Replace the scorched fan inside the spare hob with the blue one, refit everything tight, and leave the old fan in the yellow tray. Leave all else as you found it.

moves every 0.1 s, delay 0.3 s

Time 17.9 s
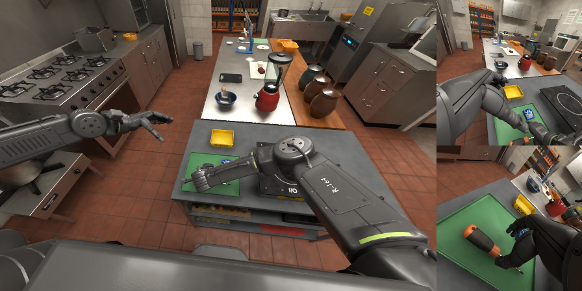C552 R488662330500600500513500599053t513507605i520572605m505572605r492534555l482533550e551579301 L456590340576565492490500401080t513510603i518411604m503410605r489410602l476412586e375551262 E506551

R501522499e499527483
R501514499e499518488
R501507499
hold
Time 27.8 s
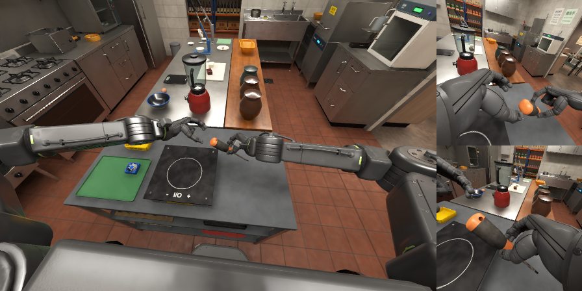C552 R512615337445583506512501599020t513521604i519553605m506554605r492536547l482535543e603569285 L486597340579560491489500401052t513493605i520428606m505428605r492466556l482467550e385554285 E506551

L528517490503497503500
L525517493
L523517495
L521517497
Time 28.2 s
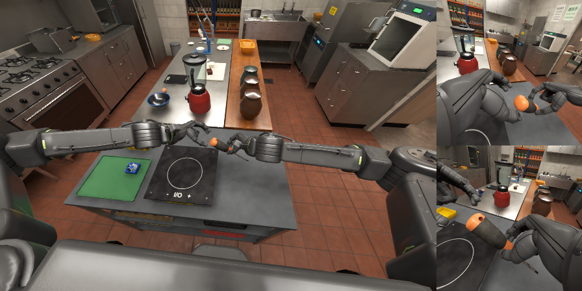C552 R512615337445584506512500599020t513521604i519553605m506554605r492536547l482535543e604569285 L491600338577564493491501400052t513493605i520428606m505428605r492466556l482467550e388558288 E506552

L520516497
L515512498
hold
hold
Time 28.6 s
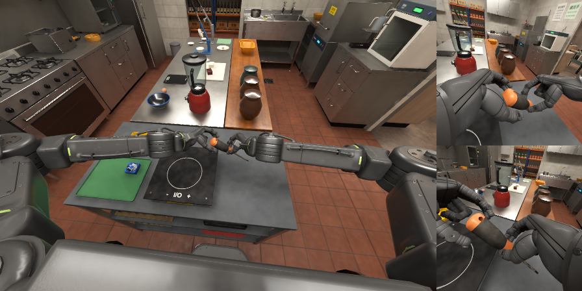C552 R512615337445583506512500599020t513521604i519553605m506554605r492536547l482535543e604569285 L498606337576564496492503400052t513493605i520428606m505428605r492466556l482467550e393565292 E506552

hold
hold
hold
hold
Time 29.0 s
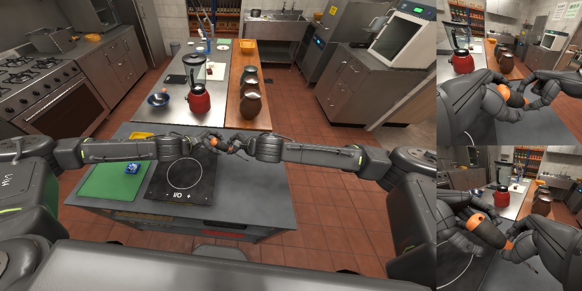C552 R512615337445583506512501599020t513521604i519553605m506554605r492536547l482535543e603569284 L502609336576564496492503400052t513493605i520428606m505428605r492466556l482467550e395569294 E506551

L500500499
L499500499
hold
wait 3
Lt500496500i500504500m500505500
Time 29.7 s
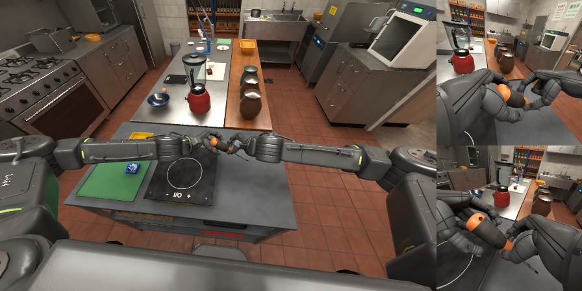C552 R512615337445583506512501599020t513521604i519553605m506554605r492536547l482535543e603569285 L502609337576564496492503400052t513493605i520428606m505428605r492466556l482467550e395569294 E506551

hold
L500499499i500504500m500505500
Lt500496500i500505500m500505500
Li500505500m500505500
Lt500496500i500505500m500505500
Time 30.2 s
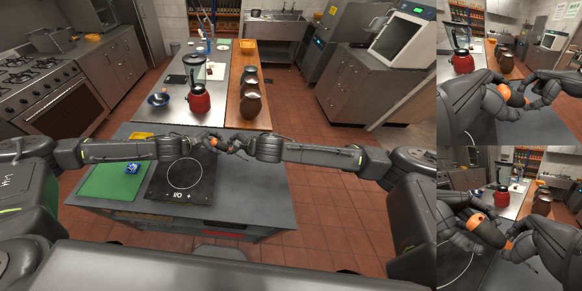C552 R512615337445583506512501599020t513521604i519553605m506554605r492536547l482535543e603569285 L502609337576564496492503400046t513490605i520431606m505432605r492466556l482467550e395569294 E506551

Lt500496500i500506500m500505500
Lt500496500i500506500m500505500
Lt500495500i500506500m500505500
Rt502518495i500493498m498490495 Lt500495500i500501500m500505500
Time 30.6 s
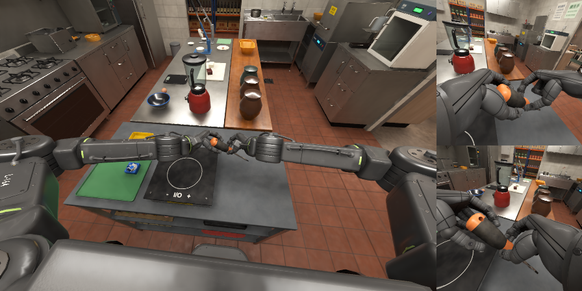C552 R512615337445583506512501599020t513521604i519553605m506554605r492536547l482535543e604569285 L502609337576564496492503400037t513487605i520437606m505438605r492466556l482467550e395569294 E506552

Lt500495500m500499500
Lt500495499i500505499m500503499r500500499l501500499
Lt501488497i499510498m500507497r500500498l501500498
Lt502482495i499513497m499512496r500500497
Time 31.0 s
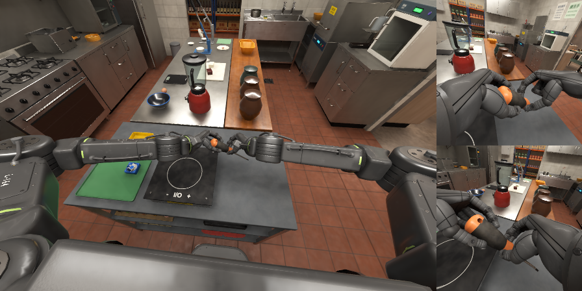C552 R512615337445583506512500599020t512521604i520553605m505554605r492536547l482535543e604569285 L502609337576564496492503400029t513483605i520440606m505441606r492466556l482467550e395569294 E506552

Lt502481495l500500498
Lt502480494i498512496m499512496r500500498l500500498
Li498512497m500511496r500500498
Lr500500498l501500498
Lr500500498
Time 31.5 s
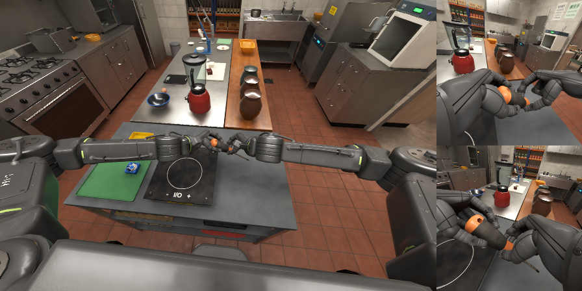C552 R512615337445583506512500599020t512521604i520553605m504554605r492536547l482535543e604569285 L502609337576564496492503400026t513481605i520442606m505442605r492466553l482467548e395569294 E506552

hold
Lr500500498l500500498
Rt501510498i500497499m500495498
Rt499500500i500499500m500499500
Rt500499500i500501500m500501500 Lr500499498l500499499
Rt500499500i500502500m500502500
Rt500499500i500503500m500503500
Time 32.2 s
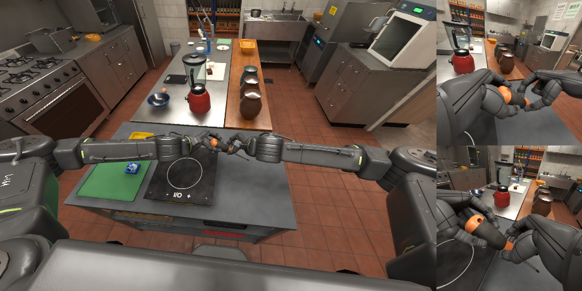C552 R512615337445583506512501599020t512521604i520553605m504554605r492536547l482535543e604569285 L502609337576564496492503400026t513481604i520443606m505442605r492467550l482467545e395569294 E506552

Rt500498500i500503500m500503500
Rt501493499i500510500m500508500r500500502l500500502 Lr499499499l500499499
Rt501491499i500512500m500510500r500499503l500499503
Rt501494500m501509500r500498506l500499505
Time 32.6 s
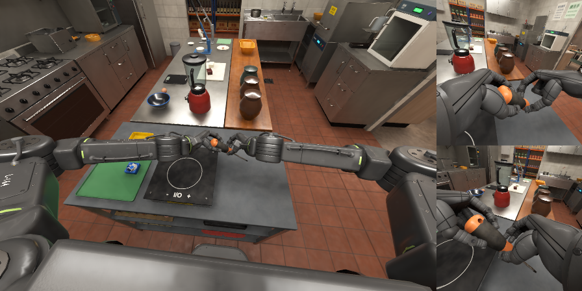C552 R512615337445583506512501599025t511518605i520555605m504556605r492536547l482535543e603569285 L502609337576564496492503400026t513481604i520443606m505443605r492466548l482466544e395569294 E506552

Rt500498500
hold
Rt500501500r500500502l500500501
Rr500500502l500500501
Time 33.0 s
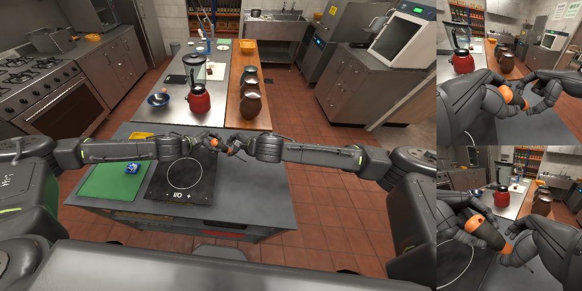C552 R512615337445583506512500599043t512510604i520566605m505566605r492535550l482534546e604569285 L502609337576565496492503400026t513481604i520443606m505443605r491465547l482465543e395569294 E506552

Rr500500502l501499502
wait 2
R509490498
R518479497
R525471496
R526470495
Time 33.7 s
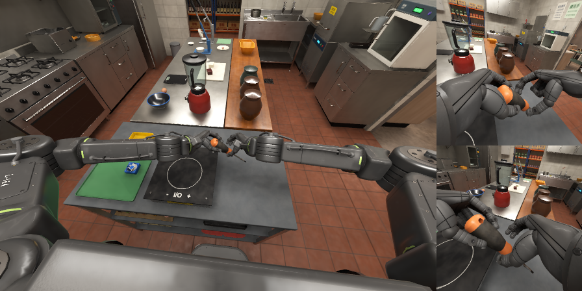C552 R512615337445583506512501599044t512511604i520567605m505568605r492534555l482533550e604569285 L502609337576565496492503400026t513481604i520443606m505443605r491465547l482465543e395569294 E506552

R519478496
R510487497
hold
hold
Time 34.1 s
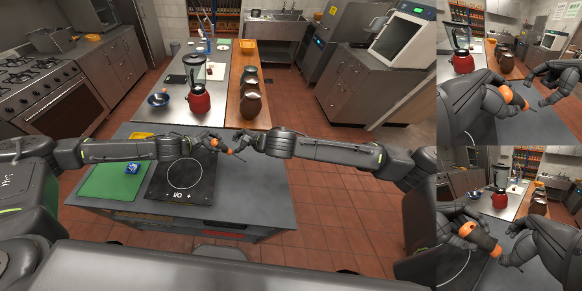C552 R518608336445583506512500599044t512511604i520567605m505568605r492534555l482533550e609564280 L502609337576564496492503400026t513481604i520443606m505443605r491465547l482465543e395569294 E506551

R500499499
hold
R502499498 L500499499501501502500
R508499495 L500498505503506511500e507478513
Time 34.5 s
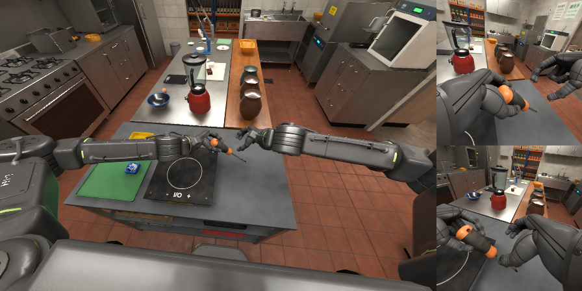C552 R521605336445583506512501599044t512511604i520567605m505568605r492534555l482533550e611562279 L502609337576565496492503400026t513481604i520443606m505443605r491465547l482465543e395569294 E506552

R516499492 L499496511507512521500e513461521
R522500489 L498495516509516529500e521447527
R525500488 L498494518510519533500
R525502487 L498494518511519534500
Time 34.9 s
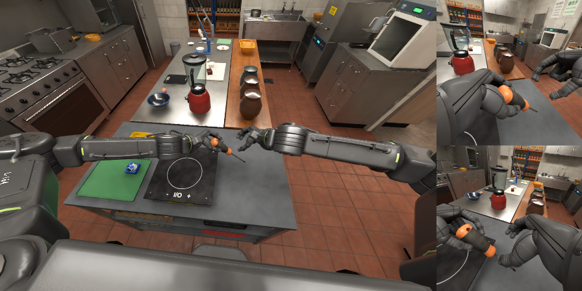C552 R522605335445583506512500599044t512511604i520567605m505568605r492534555l482533550e612562278 L502609338572569495489504401026t513481604i520443606m505443605r491465547l482465543e396567295 E506552

R522504487 L498494518511520535500
R519507487500499500500 L498495517511520535500
R516510488500497499500 L498496516511521533500
R513515489500496499500 L498497515510524528500
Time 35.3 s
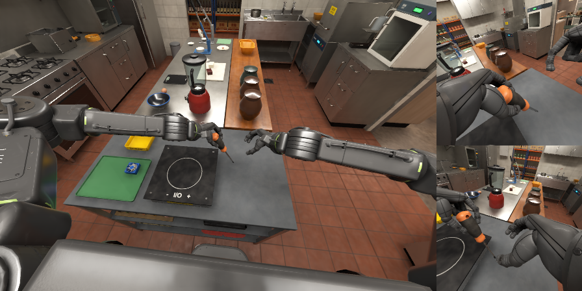C552 R529605332445583506512500599044t512511604i520567605m505568605r492534555l482533550e616561271 L500609343543590492467507406026t513481604i520443606m505443605r491465547l482465543e403551303 E506551

R510518490500495499500 L497498515508528521500
R507522490500494499500 L496499514506533513500
R505524490500494499500 L495499514504537506500e502501501
R503525490500494499500e502504496 L495499514502539501500e495518502
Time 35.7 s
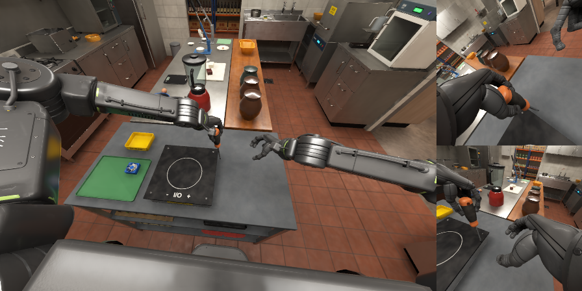C552 R535609328446584505509500600044t512511604i520567605m505568605r492534555l482533550e620562265 L498609349508600497443502418026t513481604i520443606m505443605r491465547l482465543e414537309 E506552

R502525490500494499500 L495500514501540499500
R502525491500494499500 L496500513501541498500
R503526491500494499500 L496501512501542498500
R504526490500494499500 L496501511501542499500
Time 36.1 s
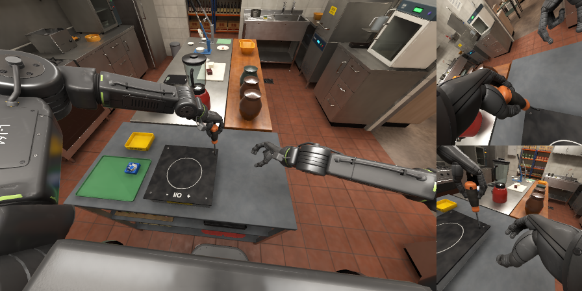C552 R536617326446584501502500600044t512511604i520567605m505568605r492534555l482533550e621563262 L497609354499600499416499446026t513481604i520443606m505443605r491465547l482465543e417535309 E506552

R504526490500494499500 L497501510500542499500
R504526490500494499500 L497501510500542499500e529525511
R503526490500494500500 L497502510500542499500e539516513
R503526490500494500500 L497501511500542499500e548512514
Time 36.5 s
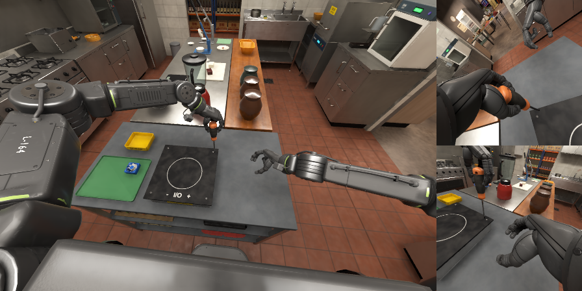C552 R538625323447585497496500600044t512511604i520567605m505568605r492534555l482533550e622565260 L496609358499600500401499489026t513481604i520443606m505443605r491465547l482465543e417548311 E506551

R503524491501494499500 L497501510500540499500e552510512
R502518492 L498501506500529499500
hold
R499503497500499500500
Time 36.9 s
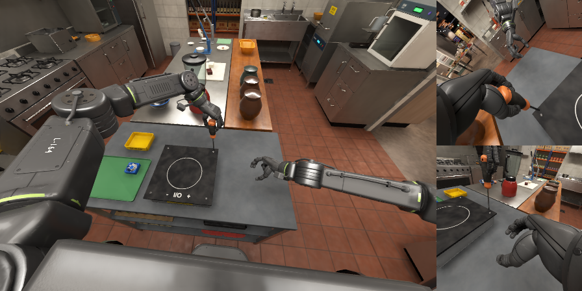C552 R539634320448585494489500599044t512511604i520567605m505568605r492534555l482533550e622568259 L495610362500600500406500534026t513481604i520443606m505443605r491465547l482465543e427554315 E506551

hold
hold
L498499499
hold
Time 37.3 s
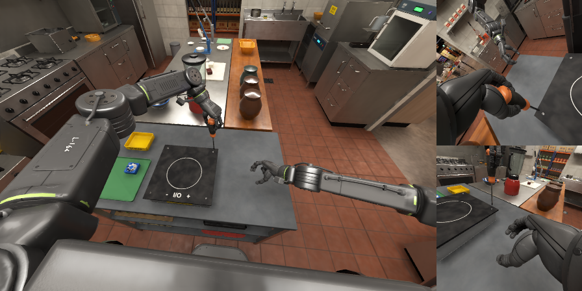C552 R539637318448585493486500599044t512511604i520567605m505568605r492534555l482533550e621569259 L494610364501600499414501552026t513481604i520443606m505443605r491465547l482465543e436556317 E506551

hold
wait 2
R498499499
L498499498
R498499499
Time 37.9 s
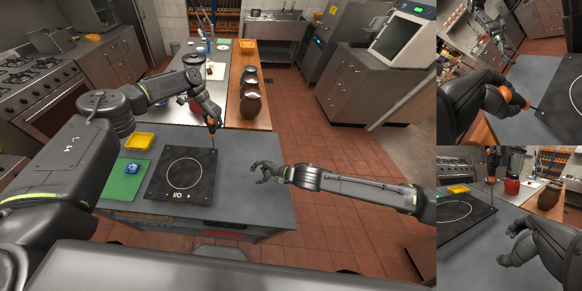C552 R539637318448585493486500599044t512511604i520567605m505568605r492534555l482533550e621569259 L494610364500600500414501552026t513481604i520443606m505443605r491465547l482465543e436556317 E506551

hold
hold
L498504499
L497509500
L497513501501500501500
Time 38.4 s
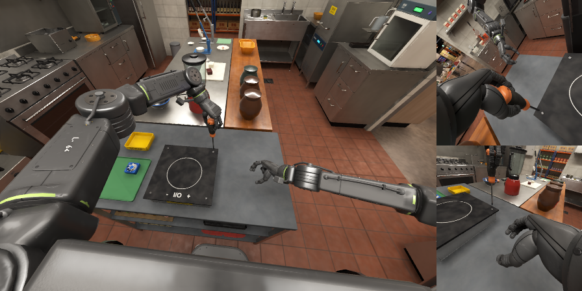C552 R539637319448585493486500599044t512511604i520567605m505568605r492534555l482533550e621569259 L494610364500600500414500552026t513481604i520443606m505443605r491465547l482465543e436556317 E506551

R499500499 L497513501
L497509500
hold
Li498512496m500509497r500499500
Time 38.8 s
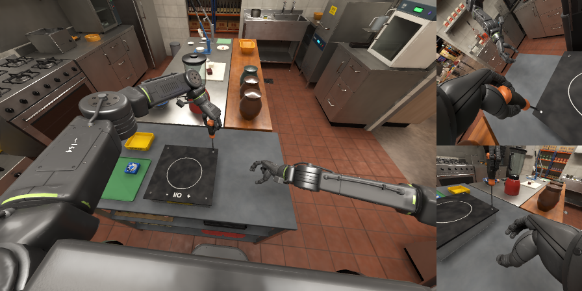C552 R539637319448585493486500599044t512511604i520567605m505568605r492534555l482533550e621569259 L494613364500600500414500552026t513481604i520443606m505443605r491465547l482465543e437557317 E506552

L499500498
hold
hold
hold
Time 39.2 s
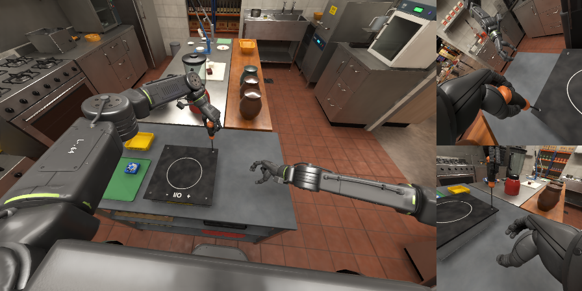C552 R539637319448585493486500599044t512511604i520567605m505568605r492534555l482533550e621569259 L493615365499600500414499552026t513482604i520443606m505443605r491465547l482465543e437558317 E506551

L499500499500501499500
L500501500
L500503500
L500504500
hold
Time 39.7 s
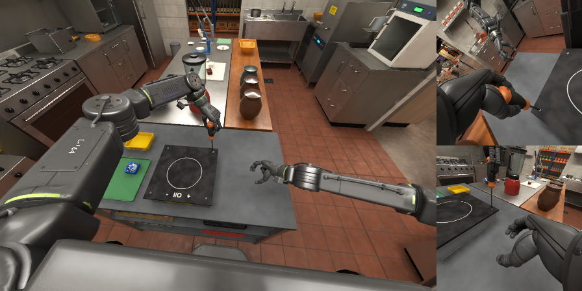C552 R539637319448585493486500599044t512511604i520567605m505568605r492534555l482533550e621569259 L493615365500600500415500552026t513482604i520443605m505443605r491464547l482465543e438558317 E506551

hold
hold
hold
L499500498
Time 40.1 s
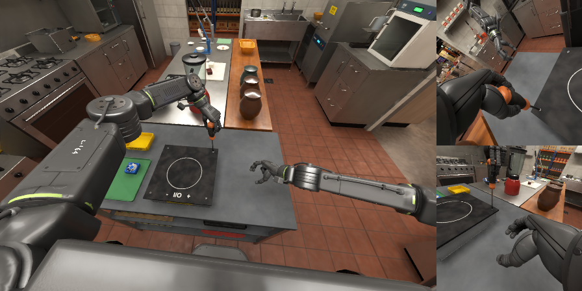C552 R539637319448585493486500599044t512511604i520567605m505568605r492534555l482533550e621569259 L493617365500600500415500553026t513482604i520443605m505443605r491464547l482465543e439560317 E506552

L499501498
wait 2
L499500498499495500500
L500501497499489500500
L500501496500479500500e475496496
L500501495500468500500e463492493
L499501496500456500500e456487490
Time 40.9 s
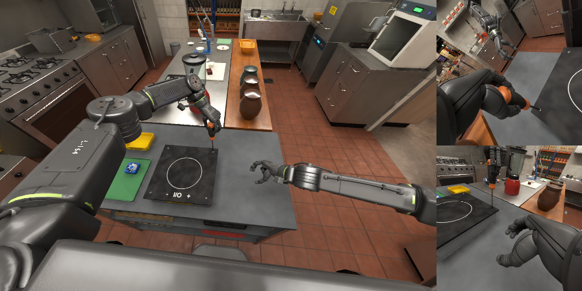C552 R539637319448585493486500599044t512511604i520567605m505568605r492534555l482533550e621569259 L493617365500600500414500550026t513482604i520443605m505443605r491464547l482465543e439560317 E506552

L499501497500446499500e455481488
L499500498501441499500
L500500497501440498500e479457492
L501500497501445498500
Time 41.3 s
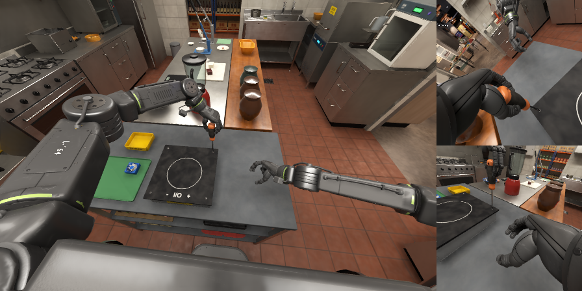C552 R539637319448585493486500599044t512511604i520567605m505568605r492534555l482533550e621570259 L494618365499600500401499516026t513482604i520443605m505443605r491464547l482465543e429558315 E506551

L501500497500451497500
L500500496500456498500e525449500
L499501496499456499500e514476500
L499501497500453499500e502506502
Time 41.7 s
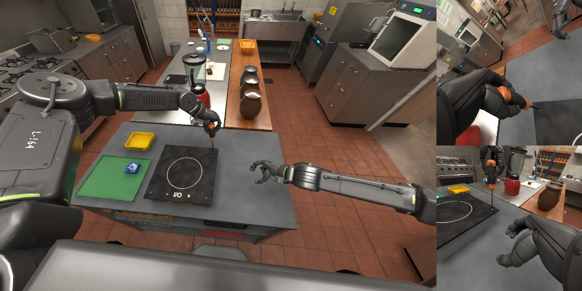C552 R539637319448585493486500599044t512511604i520567605m505568605r492534555l482533550e621569260 L494617365498600501411499454026t513482604i519443605m505443605r491464547l482465543e421545313 E506552

L499500499501447499500
L498499501503442499500
L498500502503439499500e526514510
L500500501502438500500
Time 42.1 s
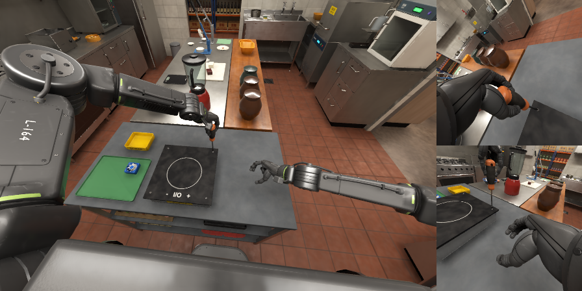C552 R539637319448585493486500599044t512511604i520567605m505568605r492534555l482533550e621570260 L494618364499600498444498417026t513482604i519444605m505443605r491464547l482465543e425534313 E506551

L500500500502437500500e547503510
L500500498501437501500e557497508
L499500498501437501500e561495505
L499500498500437501500e563495501
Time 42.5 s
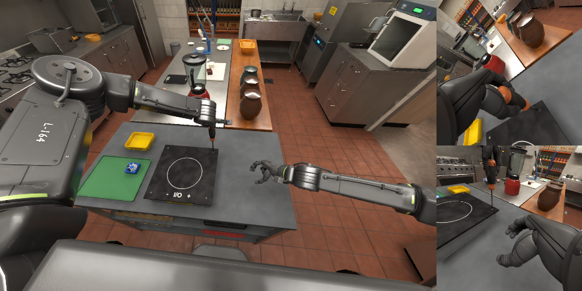C552 R539637319448585493486500599044t512511604i520567605m505568605r492534555l482533550e621570260 L494617365500600499507499400026t513482604i519444605m505443605r491464547l482465543e430539315 E506551

L499501498500441501500e565495497
L499500498500447501500e564493493
L500500499501460501500e552496492
L501500499501476501500
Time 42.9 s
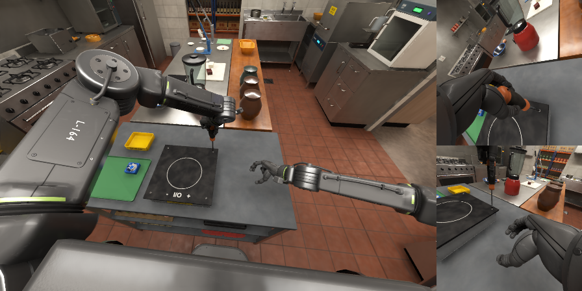C552 R539637319448585493486500599044t512511604i520567605m505568605r492534555l482533550e621570260 L494618365501600499569499428026t513482604i519444605m505443605r491464547l482465543e447538317 E506551

L500500499
hold
hold
hold
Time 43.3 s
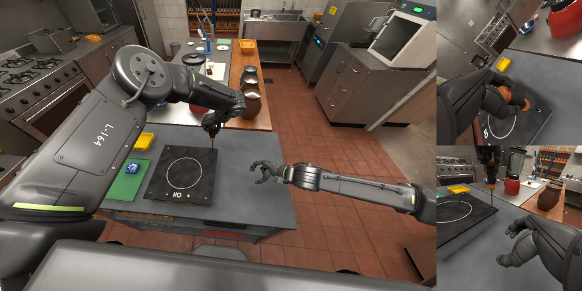C552 R539637319448585493486500599044t512511604i520567605m505568605r492534555l482533550e620569260 L494617365500600500592500461026t513482604i519444605m505443605r491464547l482465543e463535315 E506552

L499499498
L499496498500501500500
L499493499500504500500
L498492499500514500500
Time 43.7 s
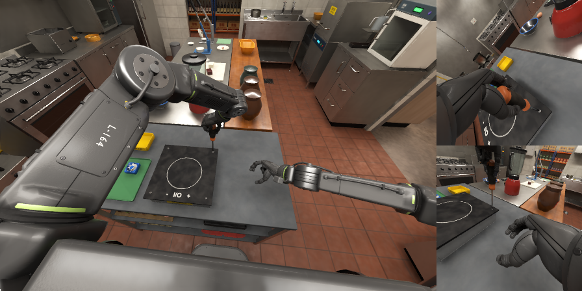C552 R539637319448585493486500599044t512511604i520567605m505568605r492534555l482533550e621569260 L494617365500600500593500463026t513482604i519443605m505443605r491464547l482465543e465535314 E506551

L498494499500526500500
L497497498500543500500e468486502
L498499498499558500500e446497505
L498499498500568500500e429507505
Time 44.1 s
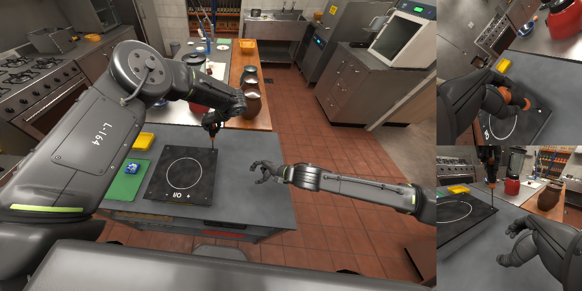C552 R539637319448585493486500599044t512511604i520567605m505568605r492534555l482533550e621569259 L494616364500600500590500456026t513482604i519443605m505443605r491464547l482465543e464533314 E506551

L499499498500572499500e418521502
L499498499501573499500
L499498499501574499500e433518492
L498498499501573499500e443516489
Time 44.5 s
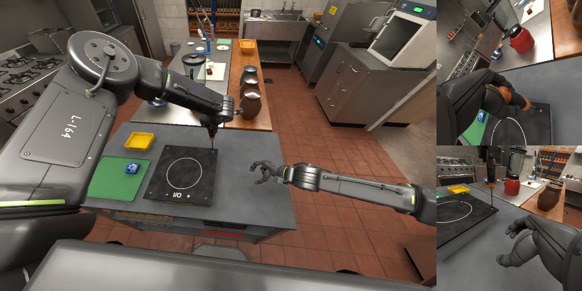C552 R539637319448585493486500599044t512511604i520567605m505568605r492534555l482533550e621570259 L493616365499600499547500412026t513482604i519443605m505443605r491464547l482465543e449531315 E506552

L498498498500572499500
L497498499501565499500
L498497501501557498500
L499497503502551497500
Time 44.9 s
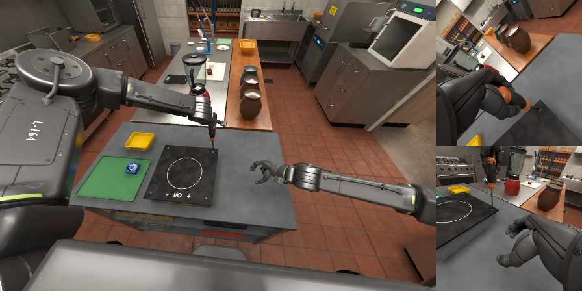C552 R539637319448585493486500599044t512511604i520567605m505568605r492534555l482533550e621569259 L494616364499600499468498405026t513482604i519443605m505443605r491464547l482465543e428536314 E506551

L500498503501553498500
L499498502501557498500
L498498500500564498500e516547507
L498498499500569497500
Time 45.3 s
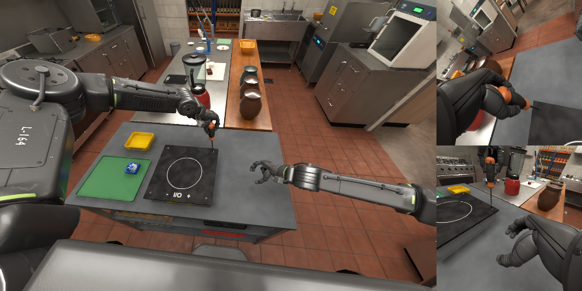C552 R539637319448585493486500599044t512511604i520567605m505568605r492534555l482533550e621569259 L493616364498600499418498443026t513482604i519443605m505443605r491464547l482465543e420539312 E506552

L500498498499567496500
L501499497499558497500
L501499496499542498500
L501499496500524499500
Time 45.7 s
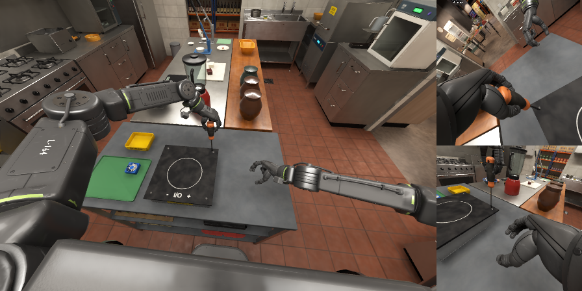C552 R539637319448585493486500599044t512511604i520567605m505568605r492534555l482533550e621570259 L493616365498600500400498509026t513482604i519443605m505443605r491464547l482465543e423555313 E506551

hold
R498499498
hold
hold
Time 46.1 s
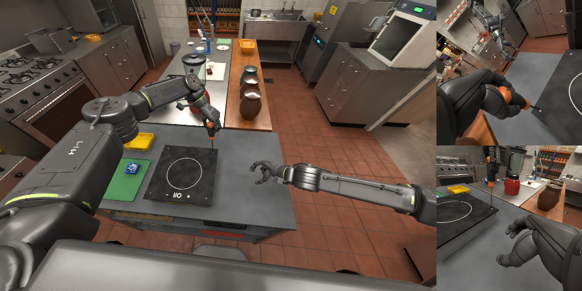C552 R539638318448585493486500599044t512511604i520567605m505568605r492534555l482533550e621570259 L493616365501600499414501550026t513482604i519443605m505443605r491464547l482465543e436560316 E506551

L499499499
L499499500
L499499501501500501500
L500500501
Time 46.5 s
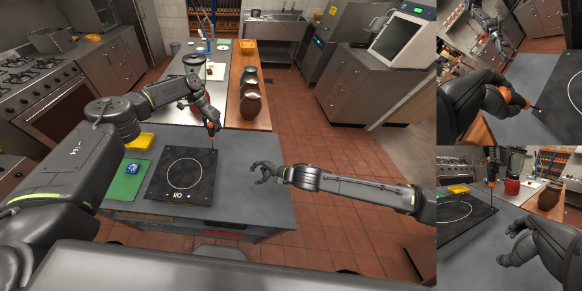C552 R539638318448585493486500599044t512511604i520567605m505568605r492534555l482533550e621570259 L493616365501600500415501552026t513482604i519443605m505443605r491464547l482465543e438560317 E506552

L500501501
L500502500
L499504499
L499504498500498500500
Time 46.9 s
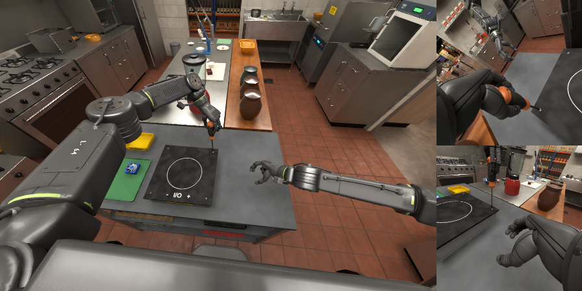C552 R539638318448585493486500599044t512511604i520567605m505568605r492534555l482533550e621570259 L493616365500600500415500552026t513482604i519443605m505443605r491464547l482465543e438560317 E506551

L499504498500494500500
L499503497500485500500e483498498
L499503497500473500500
L499503496500461500500
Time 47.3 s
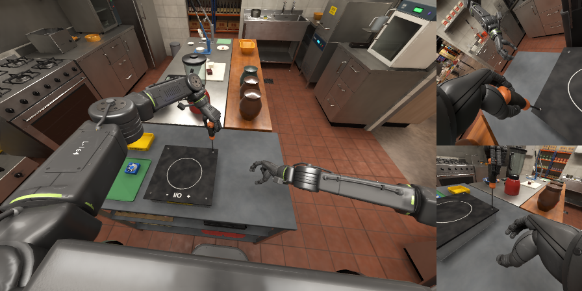C552 R539638318448585493486500599044t512511604i520567605m505568605r492534555l482533550e621570259 L493617366500600500414500551026t513482604i519443605m505443605r491464547l482465543e439561317 E506551

L499503495500450500500e454485490
L499503495500443500500e458476489
L499503496500439499500e469464490
L500503496500441498500e486456494
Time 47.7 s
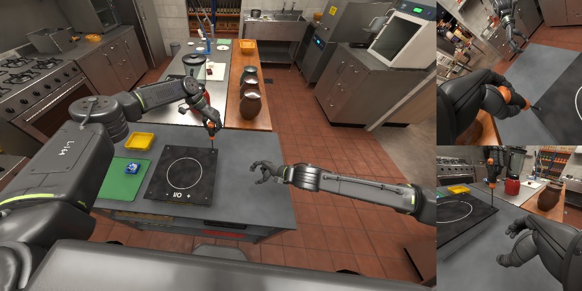C552 R539637319448585493486500599044t512511604i520567605m505568605r492534555l482533550e621570260 L494617366498600501403498523026t513482604i519444605m505443605r491464547l482465543e431559316 E506552

L501503496500447497500e505448498
L500503496500452497500e513454499
L499503496500452498500e510475500
L499503497500448499500e508495502
